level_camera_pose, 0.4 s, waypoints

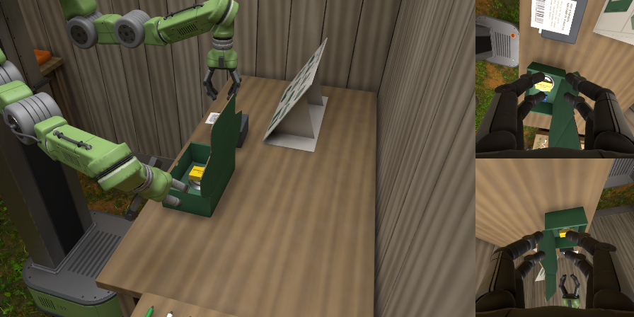R -163 659 715, 25 78 58, -90 -4 44, 34, tips 18 -25 147, 18 25 146, -18 24 146, -18 -25 146. L -47 611 1117, -3 100 -8, 100 2 -7, 31, tips 18 24 147, 18 -24 146, -18 -23 147, -18 24 147. Base. Camera 1640, 0 61 79, 100 0 0
R459665429525578558410496544034t500500500i500500500m500500500r500500500 L488653529497600492600502493031t500500500i500500500m500500500r500500500 B500500500

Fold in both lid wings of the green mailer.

R475669437524563574405500531032t500501500i500499501m500500501r500500501 L502655522496600492596501471032t500501500i500499501m500499501r500500499 B501500500
